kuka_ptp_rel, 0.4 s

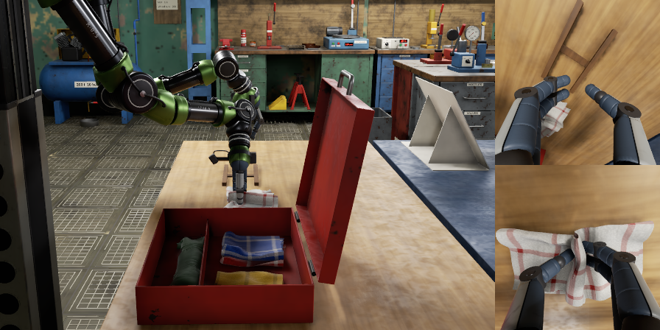R joints -38 26 54 -32 -104 -54, 501 36 17, 0 0 -100, -2 100 0, 8, tips 0 -13 144, 12 12 145, -12 13 145. L joints 5 1 110 -15 -73 -158, 519 287 142, 0 0 -100, 89 46 0, 22, tips 0 20 145, 12 -19 147, -12 -19 146. Torso joints 766. Base. Camera 527 -1522 545, 0 96 -27, 100 0 0

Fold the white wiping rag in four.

R: PTP_REL {A1 0.02, A2 -0.35, A3 1.55, A4 -0.19, A5 -0.99, A6 -0.66}
R: GRIP(37.2)
R: SET_thumb({thumb_x 0.0, thumb_y -12.2, thumb_z 0.5})
R: SET_index({index_x 0.0, index_y 11.8, index_z 0.7})
R: SET_middle({middle_x 0.0, middle_y 11.2, middle_z 0.8})
L: PTP_REL {A1 0.00, A2 -0.09, A3 0.13, A4 0.00, A5 -0.01, A6 -0.01}
L: GRIP(22.7)
